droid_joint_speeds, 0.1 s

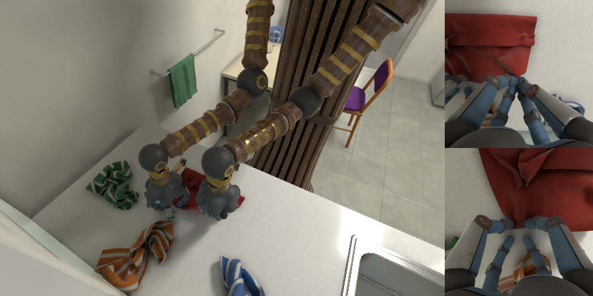R joints -39 37 59 65 -31 -87 -64, 737 -145 928, 0 0 -100, 61 80 0, 38, tips 0 -30 178, 30 0 178, -1 27 179, -28 0 179. L joints -47 27 41 80 -18 -100 -31, 673 35 983, 0 0 -100, -80 60 0, 0, tips 0 8 183, 15 -2 179, 3 -10 181, -8 -3 183. Torso joints 636. Camera 936 250 1701, -53 -40 -75, -61 79 0

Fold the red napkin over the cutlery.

[-0.04, -0.01, 0.00, 0.04, 0.01, -0.03, 0.01, 0.85, 0.000, 0.012, 0.000, -0.011, 0.000, 0.000, 0.008, -0.015, -0.001, 0.014, 0.000, 0.000, 0.00, 0.00, 0.00, 0.00, 0.00, 0.00, 0.00, 1.00, 0.000, 0.000, 0.000, 0.000, 0.000, 0.000, 0.000, 0.000, 0.000, 0.000, 0.000, 0.000, 0.000]
